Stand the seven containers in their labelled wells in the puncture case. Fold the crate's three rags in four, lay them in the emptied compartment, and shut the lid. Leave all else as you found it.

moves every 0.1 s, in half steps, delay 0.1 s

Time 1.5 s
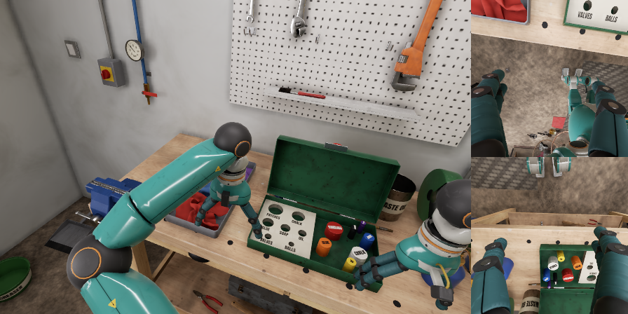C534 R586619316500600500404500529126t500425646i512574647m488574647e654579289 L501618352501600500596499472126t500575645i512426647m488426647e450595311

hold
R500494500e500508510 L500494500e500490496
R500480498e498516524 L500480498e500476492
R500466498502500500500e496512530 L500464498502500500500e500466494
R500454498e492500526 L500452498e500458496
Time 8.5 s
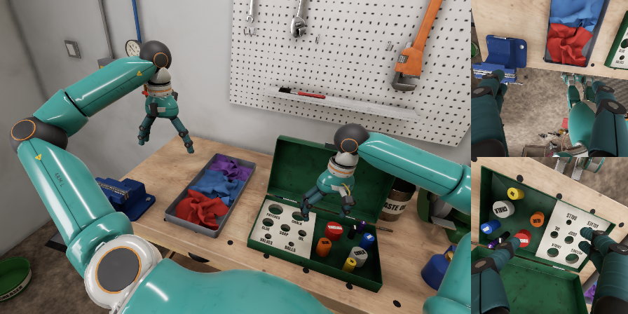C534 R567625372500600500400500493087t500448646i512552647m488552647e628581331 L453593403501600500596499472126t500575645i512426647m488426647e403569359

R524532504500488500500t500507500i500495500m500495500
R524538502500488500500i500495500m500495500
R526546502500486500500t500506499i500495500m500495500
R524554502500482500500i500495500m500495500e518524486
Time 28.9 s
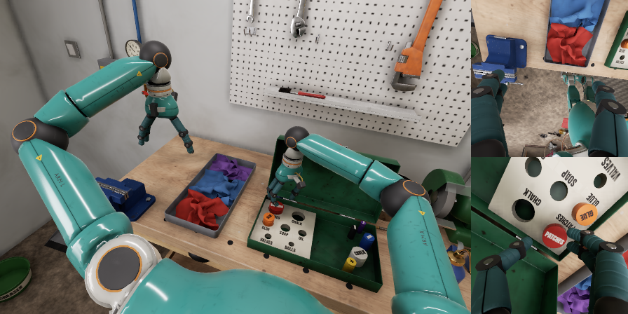C534 R549644407500600501406500466052t500465646i512534647m488534647e599594354 L453593403501600500596499472126t500575645i512426647m488426647e403569360

R552500456498524500500
R552500456500524500500e562492466
R554500456500524500500
R554500456498524500500
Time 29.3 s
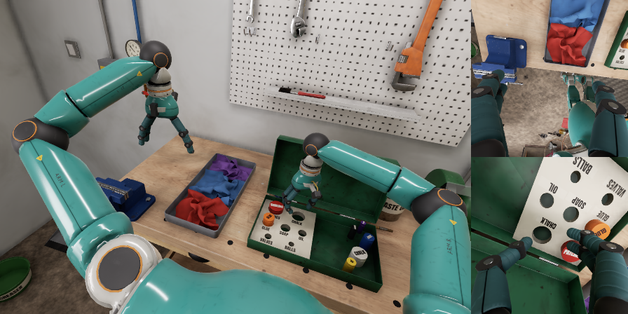C534 R560645398500600501401500485052t500465646i512534647m488534647e613593347 L453593403501600500596499472126t500575645i512426647m488426647e403569360

R552500458498522500500
R552500458500522500500
R554500456500524500500
R552500456498524500500
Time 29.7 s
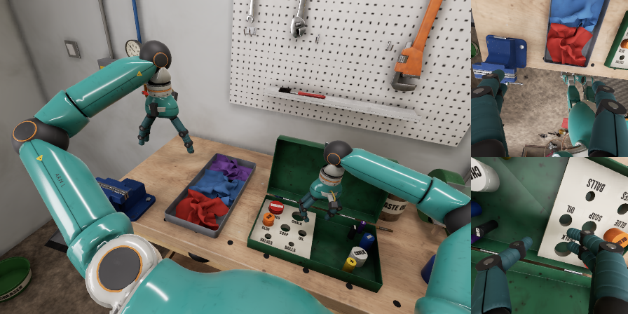C534 R572644388500600501400500502052t500465646i512534647m488534647e626593338 L453593403501600500596499472126t500575645i512426647m488426647e403569360

R552500458498524500500
R552500458498524500500e542488446
R552500458498524500500
R554500456500524498500m500499500
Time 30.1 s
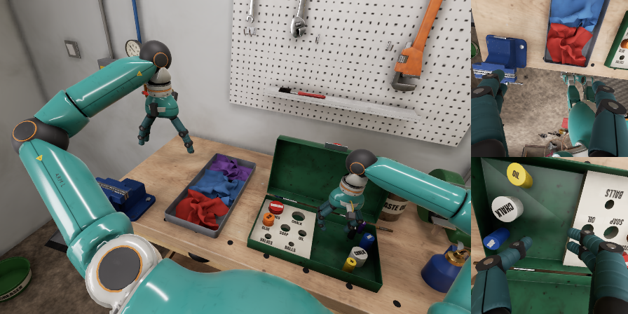C534 R584644378500600500402500521052t500465646i512534647m488534647e636592326 L453593403501600500596499472126t500575645i512426647m488426647e403569360

R554500456500524500500
R552500458500522500500
R546510462498520500500
R538522468498518500500
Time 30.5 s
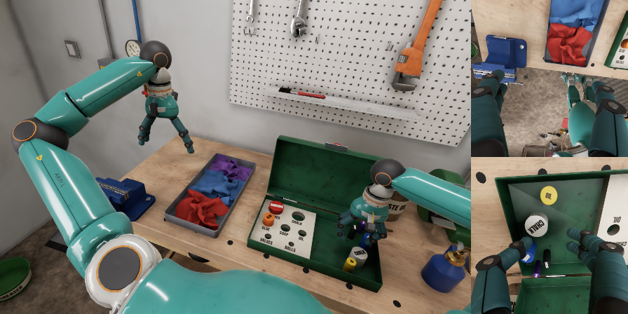C534 R595645369500600501407500538051t500465646i512534647m488534647e643590313 L453593403501600500596499472126t500575645i512426647m488426647e403569360

R524534480
R510540492500504500500
R502538500
R498530500
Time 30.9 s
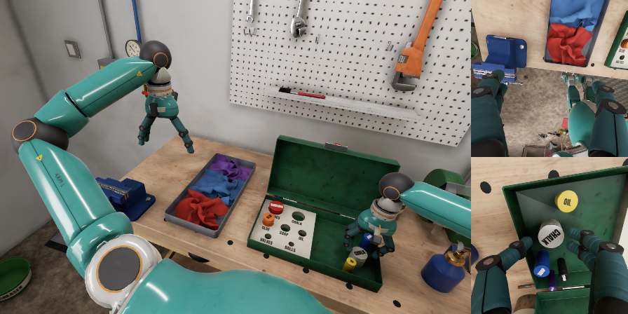C534 R600652365500600500410500545051t500465646i512534647m488534647e647592306 L453593403501600500596499472126t500575645i512426647m488426647e403569360

R498520500
R500512500
hold
hold
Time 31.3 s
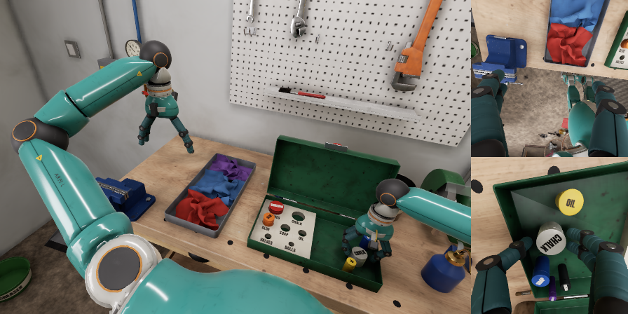C534 R600656365500600500410500544051t500465646i512534647m488534647e647594307 L453593403501600500596499472126t500575645i512426647m488426647e403569360

hold
Rt500505500i500495500m500495500
hold
Rt500505500i500495500m500495500
Rt500505500i500495500m500495500
Rt500505500i500495500m500494500
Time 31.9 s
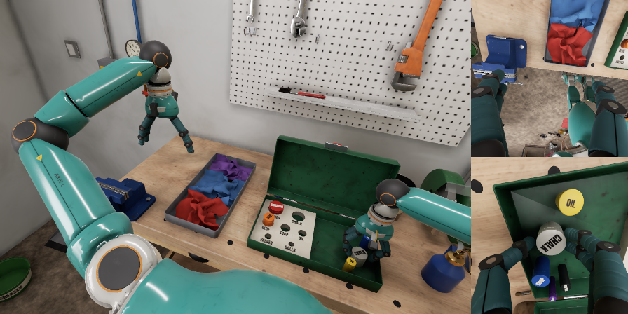C534 R600656365500600500410500544043t500470646i512529647m488529647e647594307 L453593403501600500596499472126t500575645i512426647m488426647e403569360

Rt500505500i500495500m500494500
Rt500503499i500498499m500498499
Rt500506498i500496499m500496498
Rt500509497i500494498m500493498
Rt500509497
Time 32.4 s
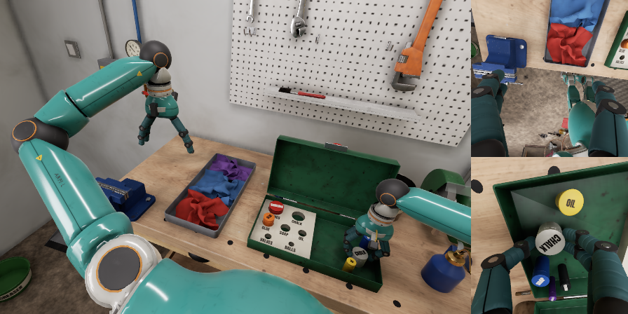C534 R600656365500600500410500544038t500472646i512527647m488527647e647594307 L453593403501600500596499472126t500575645i512426647m488426647e403569360

Rt500509497i500493498m500492498
Rt500509498
hold
hold
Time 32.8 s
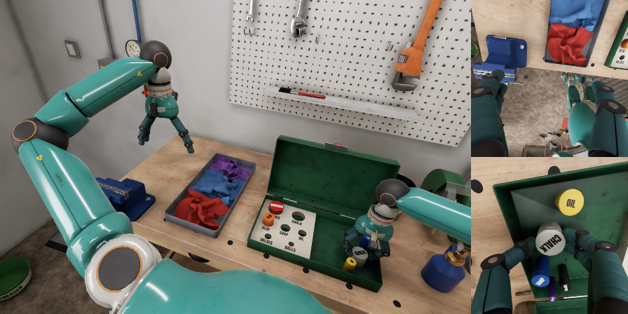C534 R600656365500600500410500544037t500473645i512526646m488527647e647594307 L453593403501600500596499472126t500575645i512426647m488426647e403569360

R500496500
R500492500
R500484502
R500476502
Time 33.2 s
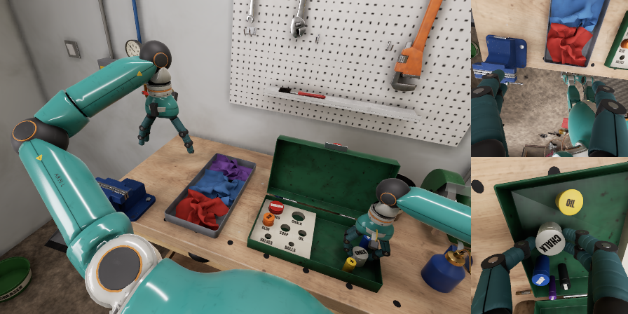C534 R600656365500600500410500544037t500473645i512526646m488527646e647594307 L453593403501600500596499472126t500575645i512426647m488426647e403569360

R498468502e496484502
R494466506e494478506
R482472518500498500500e486486526
R468482532500494500500e480504546
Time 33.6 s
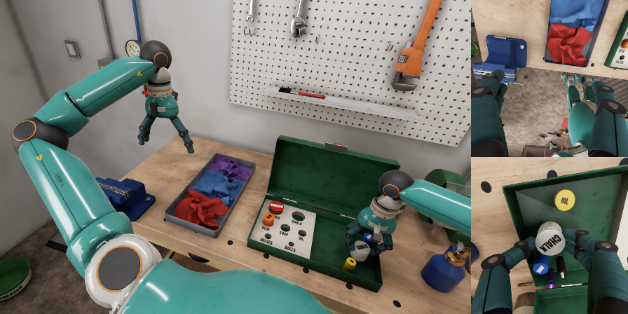C534 R599649366500600500410500544037t500473645i512526646m488527646e646590307 L453593403501600500596499472126t500575645i512426647m488426647e403569360

R460490542500494500500e474508556
R458498546500494500500e470506558
R458500546500494500500
R456500546500494500500
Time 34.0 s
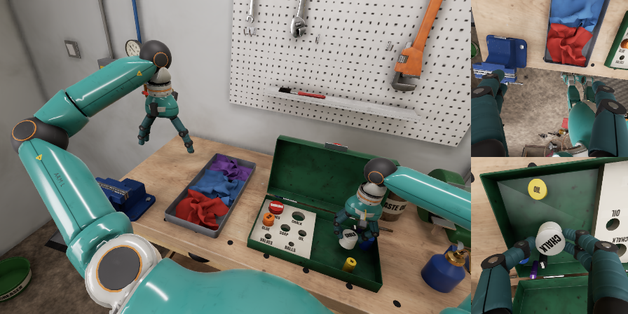C534 R591646374500600500409500540037t500473645i512526646m488527646e641591318 L453593403501600500596499472126t500575645i512426647m488426647e403569360

R458498546502494500500
R458502544502494500500
R456500544500494500500
R456500546500494500500
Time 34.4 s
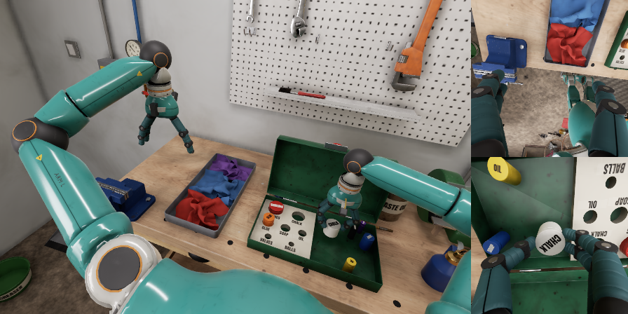C534 R582647385500600500407500536037t500473645i512526646m488527646e633593330 L453593403501600500596499472126t500575645i512426647m488426647e403569360

R458500546502494500500
R458500544502494500500
R458500544500496500500
R460500542500496500500e454496534
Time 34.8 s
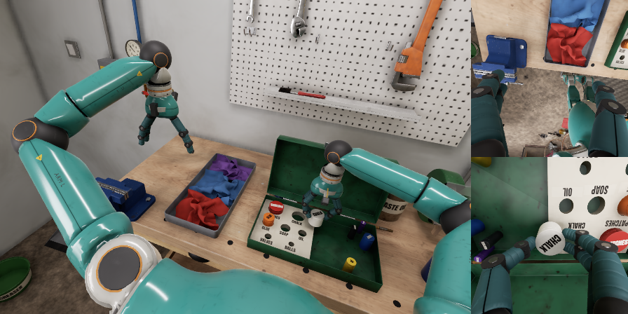C534 R572647395500600500405500532037t500473645i512526646m488527646e623594340 L453593403501600500596499472126t500575645i512426647m488426647e403569360

R466500536502494500500
R470502530
R480510520500498500500
R490514512
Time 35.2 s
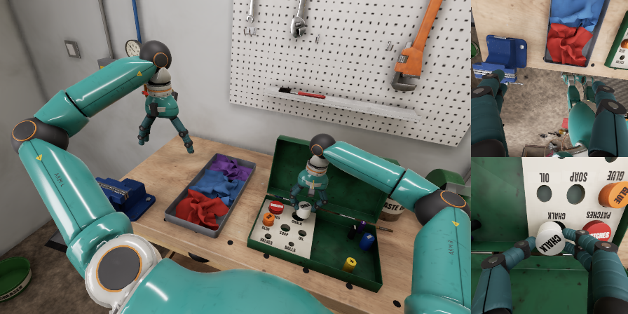C534 R564647403500600500404500529037t500473645i512526646m488527646e614594347 L453593403501600500596499472126t500575645i512426647m488426647e403569360

R496514504
R500510500
hold
R500502500
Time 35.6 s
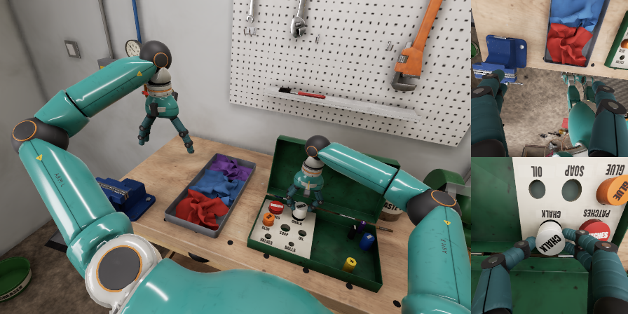C534 R563650404500600500404500528037t500473645i512526646m488527646e612596348 L453593403501600500596499472126t500575645i512426647m488426647e403569360

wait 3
R500500500
R498504500
R498506500
R498508500
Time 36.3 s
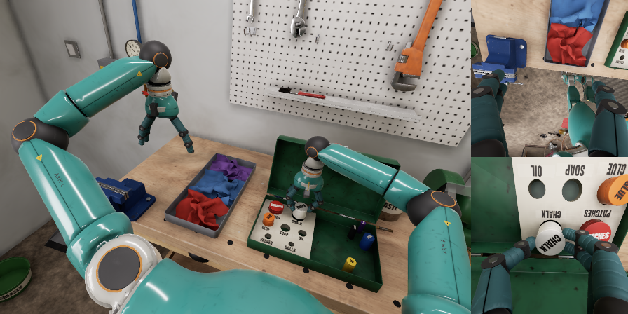C534 R563650404500600500404500528037t500473645i512526646m488527646e612596348 L453593403501600500596499472126t500575645i512426647m488426647e403569360

R500510500
R500510500
R500510500
R500510500
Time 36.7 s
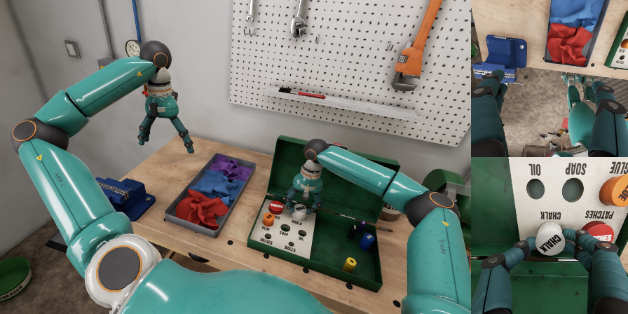C534 R563652404500600500404500528037t500473645i512526646m488527646e612597348 L453593403501600500596499472126t500575645i512426647m488426647e403569360

R500510500
R500510500
R500510500
R500510500
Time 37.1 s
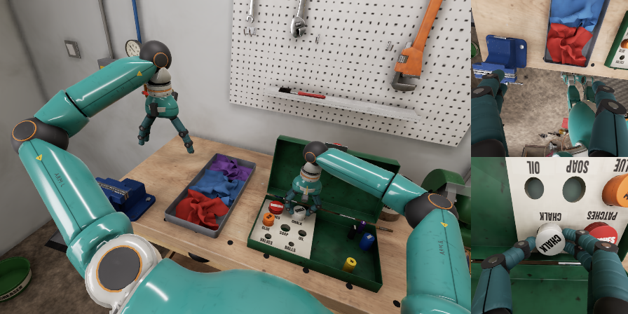C534 R563655405500600500404500528037t500473645i512526646m488527646e612598348 L453593403501600500596499472126t500575645i512426647m488426647e403569360

R500508500
R500504500
R500502500
hold
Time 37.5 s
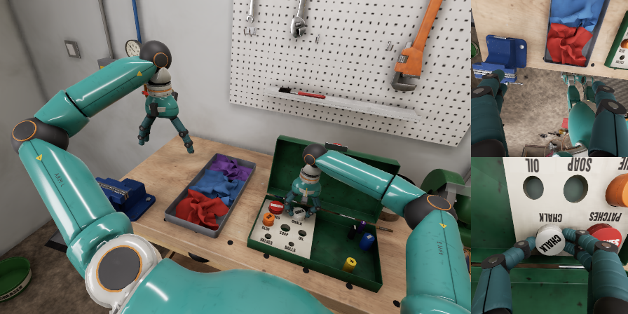C534 R563656405500600500404500528037t500473645i512526646m488527646e612599348 L453593403501600500596499472126t500575645i512426647m488426647e403569360

hold
Rt500505499i500497500m500496500
Rt500501500i500500501m500500501
Rt500498500i500502500m500501500
Rt500497500i500503500m500503500
Rt500497499i500503499m500503499
Rt500498500
Rt500498500
Ri500501500m500501500
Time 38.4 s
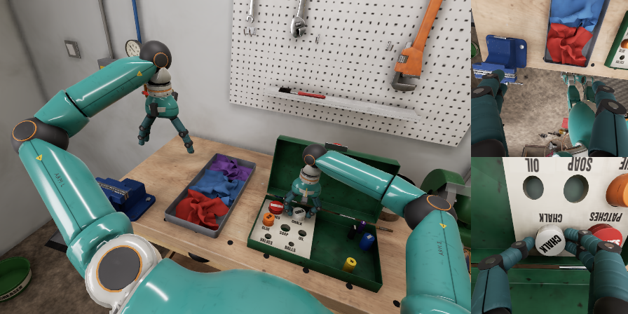C534 R563657405500600500404500528045t500468645i512530646m488531646e612599348 L453593403501600500596499472126t500575645i512426647m488426647e403569360

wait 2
R500496500
R500490500
R500480500
R500472500
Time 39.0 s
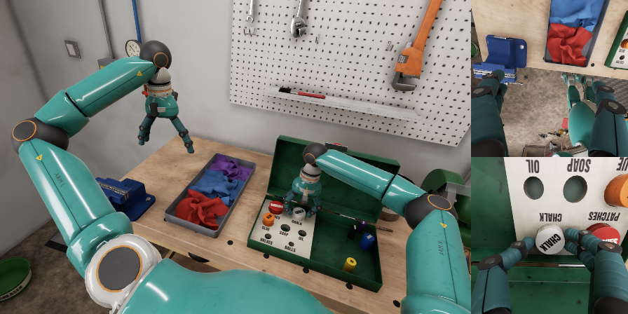C534 R563655405500600500404500528046t500468645i512530646m488531646e612599348 L453593403501600500596499472126t500575645i512426647m488426647e403569360

R502462498
R504458494
R512464478500504500500t500504500i500498500m500497500e520474484
R522476458500508500500t500502500i500499500m500498500
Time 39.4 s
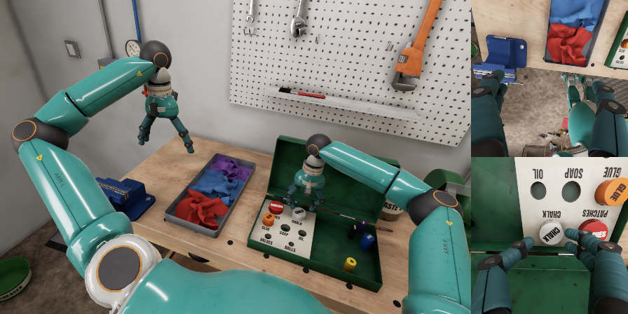C534 R563647403500600500404500529045t500468645i512530646m488531646e613595348 L453593403501600500596499472126t500575645i512426647m488426647e403569360

R530488444500510500500t500503500i500498500m500498500
R534496438498512500500t500501500
R534500438498512500500t500503500i500498500m500498500
R534500438500510500500t500501500
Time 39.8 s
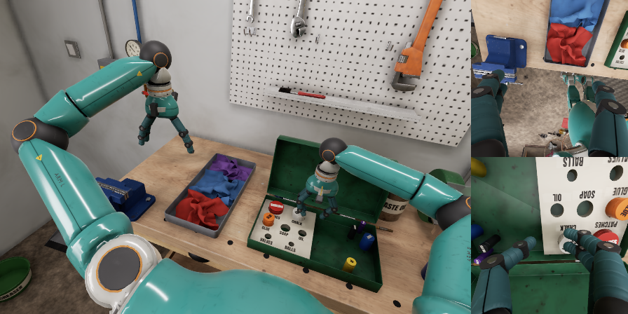C534 R570644391500600500407500536041t500471645i512529646m488529646e623592340 L453593403501600500596499472126t500575645i512426647m488426647e403569360

R532500438500510500500t500503499i500498500m500498500
R534500438498512500500t500501500
R534500438498512500500t500503500m500498500
R532500440500512500500t500500501i500498500
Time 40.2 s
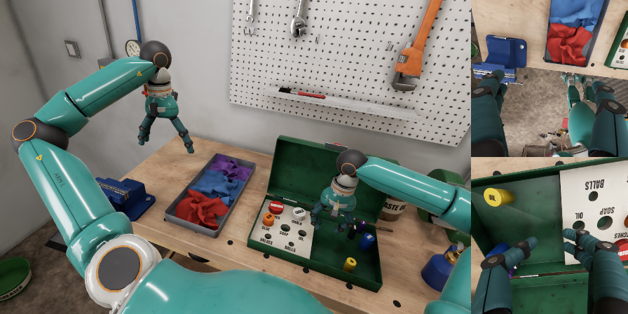C534 R577644377500600500410500544036t500473645i512527646m488527646e633592330 L453593403501600500596499472126t500575645i512426647m488426647e403569360

R532500440500512500500t500502500m500498500e536486444
R532500438498510500500t500501500i500498500e534482440
R532500440498510500500t500503499i500499500m500498500e530486440
R530504444498510500500t500499500m500499500e528494442
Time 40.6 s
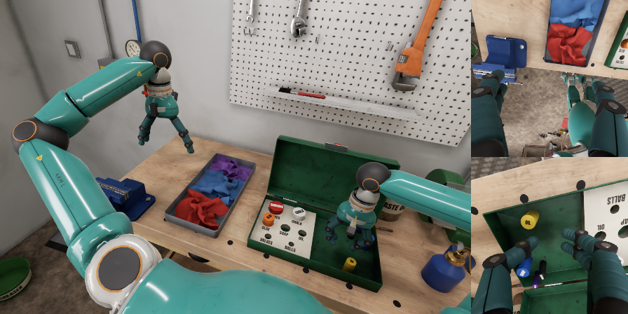C534 R584644363500600500414500552033t500475645i512525646m488525646e641589317 L453593403501600500596499472126t500575645i512426647m488426647e403569360

R522518458498508500500t500499500
R514532474
R506534490500502500500
R502530498
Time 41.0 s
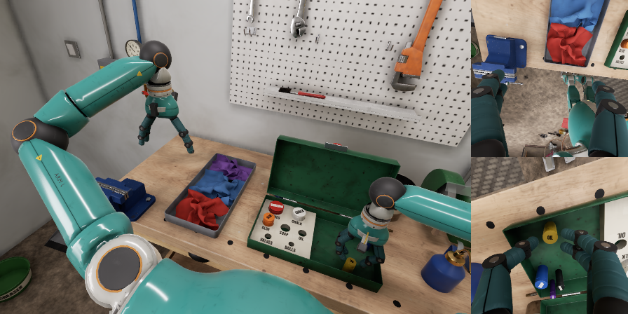C534 R589649355500600500417500556033t500475645i512525646m488524646e646589307 L453593403501600500596499472126t500575645i512426647m488426647e403569360

R500520500
R500512500
R500506500
hold
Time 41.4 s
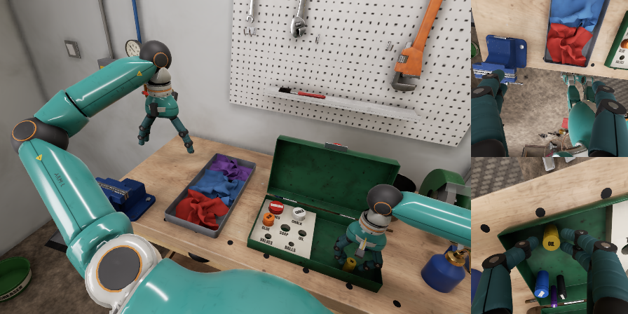C534 R589653355500600500417500556033t500475645i512525646m488524646e646591307 L453593403501600500596499472126t500575645i512426647m488426647e403569360

hold
Rt500503500i500497500m500497500
Rt500504500i500496500m500496500
Rt500504500m500496500
Rt500504500i500496500m500496500
Rt500504500i500496500m500496500
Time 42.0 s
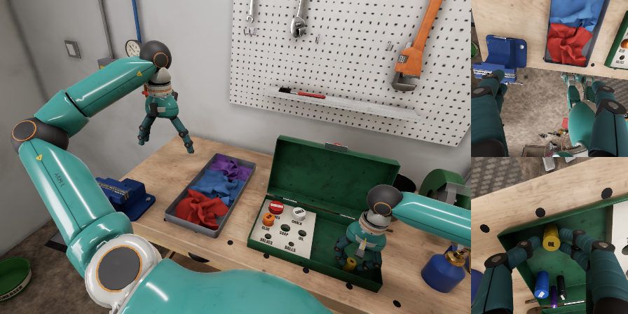C534 R589653355500600500417500556026t500478645i512522646m488521646e646591307 L453593403501600500596499472126t500575645i512426647m488426647e403569360

Rt500504500m500496500
Rt500504500i500496500m500496500
Rt500499500m500501500
Rt500501500i500501500m500499500
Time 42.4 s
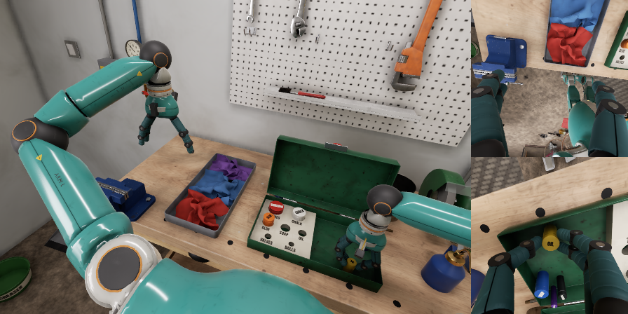C534 R589653355500600500417500556019t500481645i512518646m488518647e646591307 L453593403501600500596499472126t500575645i512426647m488426647e403569360

Rt500504499i500499500m500497499
Rt500508497i500497498m500494498
Rt500506498i500496499m500495499
Rt500506498i500495499
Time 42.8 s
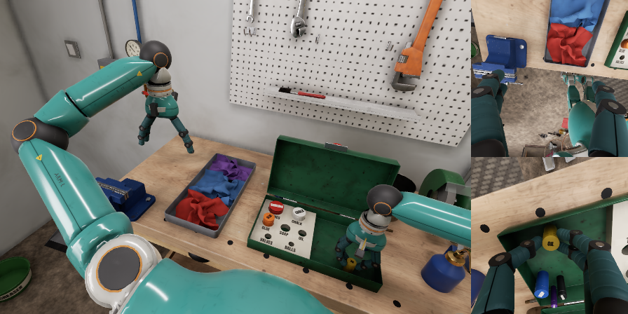C534 R589653355500600500417500556018t500482645i512518646m488518646e646591307 L453593403501600500596499472126t500575645i512426647m488426647e403569360

Rm500495498
Rm500494498
hold
hold
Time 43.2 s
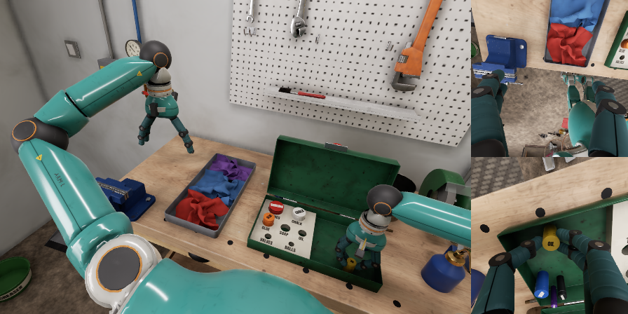C534 R589653355500600500417500556018t500483645i512517646m488517646e646591307 L453593403501600500596499472126t500575645i512426647m488426647e403569360

R500496500
R500492500t500507498
R500484500
R500476500i500495498
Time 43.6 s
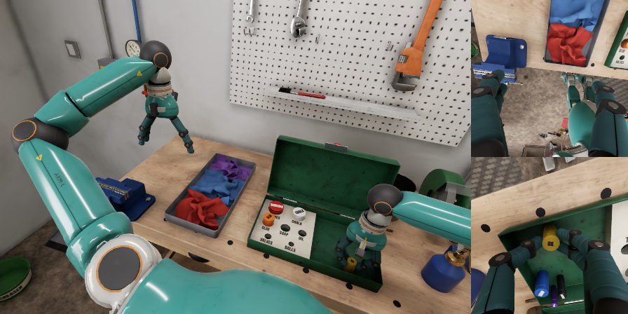C534 R589652355500600500417500556018t500483645i512517646m488517646e646591307 L453593403501600500596499472126t500575645i512426647m488426647e403569360

R498468504
R494464508
R482470520500496500500
R470480534500492500500
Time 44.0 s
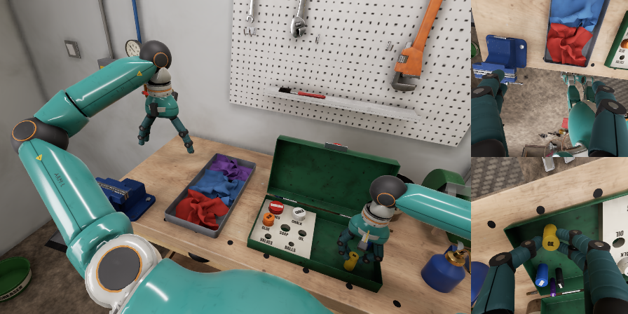C534 R588646356500600500417500556017t500483645i512517646m488517646e646589307 L453593403501600500596499472126t500575645i512426647m488426647e403569360

R462492544500490500500
R458498548500490500500
R458500548500490500500e466504558
R458500548500490500500e464500554
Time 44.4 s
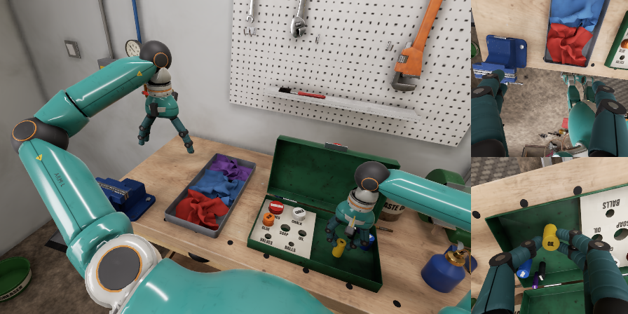C534 R580643365500600500414500550017t500483645i512517646m488517646e640590319 L453593403501600500596499472126t500575645i512426647m488426647e403569360

R458500548500490500500e462502552
R458500546502490500500e462506548
R460500546502490500500e462504544
R462500544500490500500
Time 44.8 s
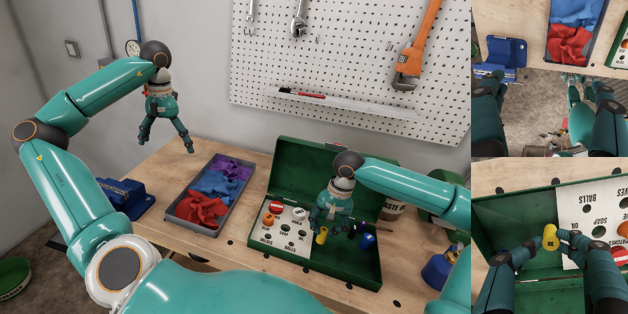C534 R571643375500600500410500544017t500483645i512517646m488517646e631590331 L453593403501600500596499472126t500575645i512426647m488426647e403569360

R466500538500492500500
R470502532502492500500
R480510522
R490516512500498502500
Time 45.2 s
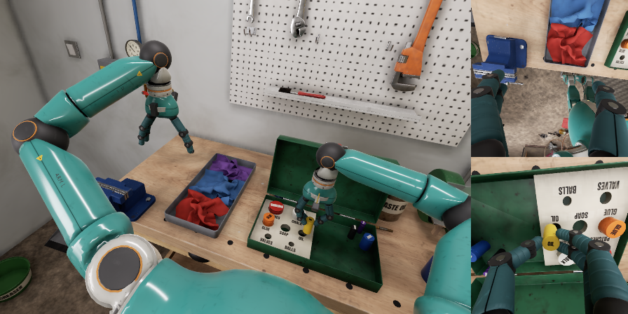C534 R563643384500600500407500537017t500483645i512517646m488517646e623591339 L453593403501600500596499472126t500575645i512426647m488426647e403569360

R496514506
R498510502
hold
R500502498
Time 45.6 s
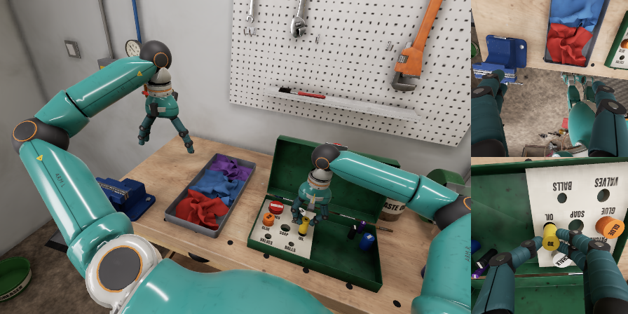C534 R562646386500600500407500536017t500483645i512517646m488517646e622593341 L453593403501600500596499472126t500575645i512426647m488426647e403569360

hold
hold
hold
R500502500
R502504500
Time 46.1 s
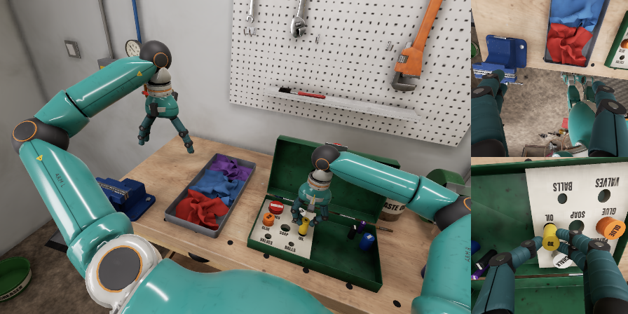C534 R562647386500600500407500536017t500483645i512517646m488517646e622593341 L453593403501600500596499472126t500575645i512426647m488426647e403569360

R502506500
R502508500
R500510500
R500510500
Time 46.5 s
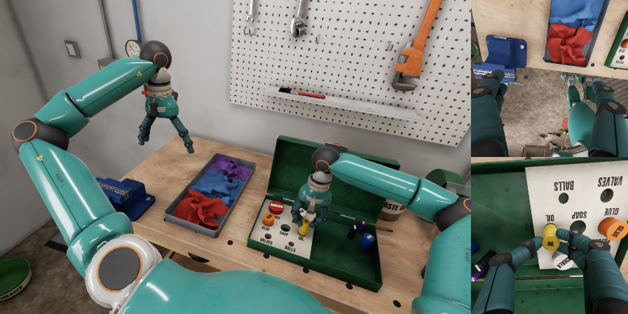C534 R562648386500600500407500536017t500483645i512517646m488517646e623594341 L453593403501600500596499472126t500575645i512426647m488426647e403569360

R500510500
R500510500
R500510500
R500510500
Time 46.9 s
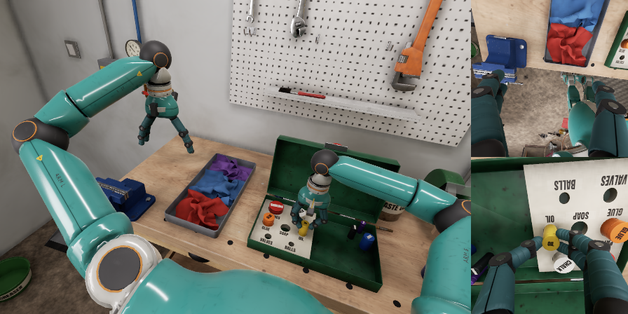C534 R562650386500600500407500536017t500483645i512517646m488517646e623595341 L453593403501600500596499472126t500575645i512426647m488426647e403569360

R500510500
R500510500
R500508500
R500504500
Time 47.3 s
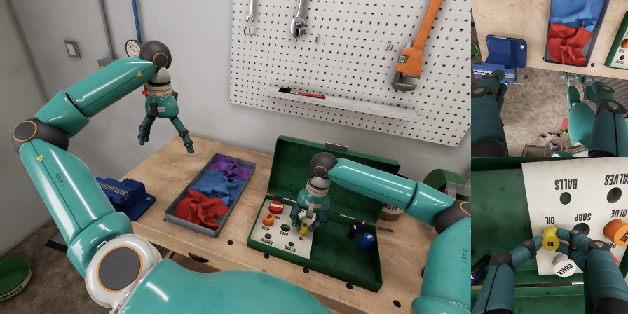C534 R562653386500600500407500536017t500483645i512517646m488517646e623596341 L453593403501600500596499472126t500575645i512426647m488426647e403569360

R500502500
hold
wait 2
Rt500504499i500497499m500497499
Rt500500501i500499500m500499500
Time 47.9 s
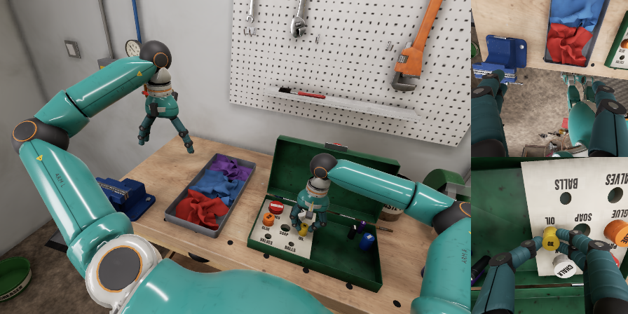C534 R562653386500600500407500536017t500483645i512517646m488517646e623597341 L453593403501600500596499472126t500575645i512426647m488426647e403569360

Rt500499500i500502500m500502500
Rt500498499i500503500m500503500
Rt500497499i500504500m500504500
hold
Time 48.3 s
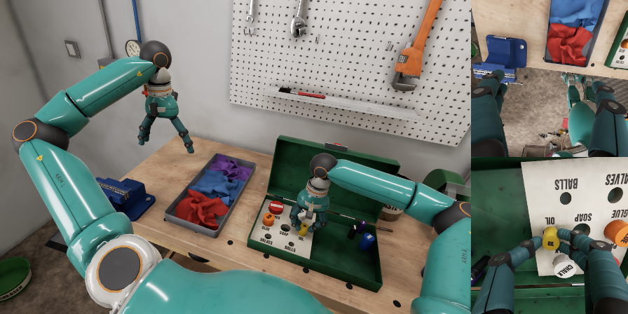C534 R562653386500600500407500536022t500481645i512519646m488519647e623597341 L453593403501600500596499472126t500575645i512426647m488426647e403569360

Rt500497500i500501500
hold
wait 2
R500496500
R500490500
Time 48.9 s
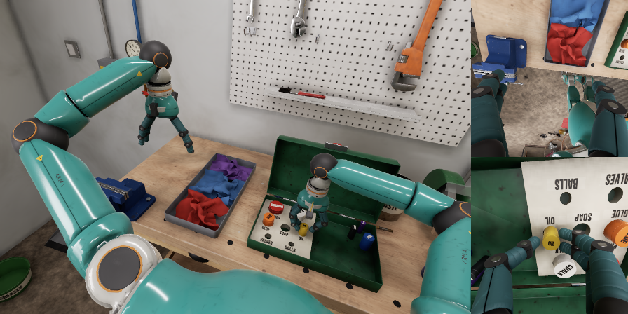C534 R562653386500600500407500536027t500477645i512521646m488522647e623597341 L453593403501600500596499472126t500575645i512426647m488426647e403569360

R500480500
R502472500
R508466500500498500500
R520464500500496500500
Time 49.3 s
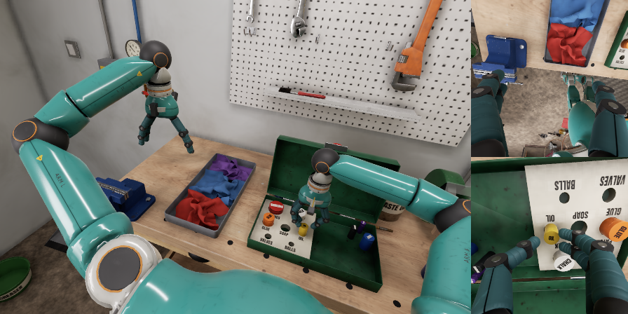C534 R563648386500600500407500536027t500477645i512521646m488522647e623595340 L453593403501600500596499472126t500575645i512426647m488426647e403569360

R540476502500492498500e520480478
R560490504500488498500m500499500
R568496504500486500500
R570502502500486500500
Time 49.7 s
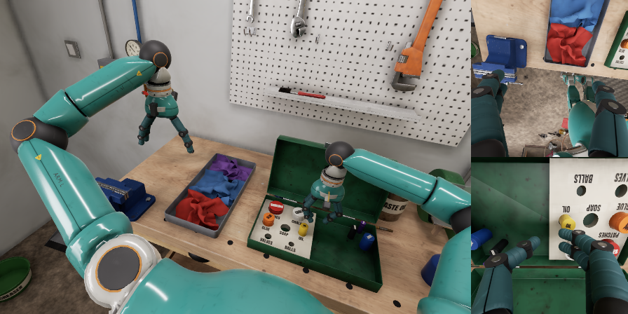C534 R573644386500600500404500529027t500477645i512521646m488521647e627591336 L453593403501600500596499472126t500575645i512426647m488426647e403569360

R570500502500486500500
R570500504500486500500
R570500504500486500500t500501500
R570502504500486500500
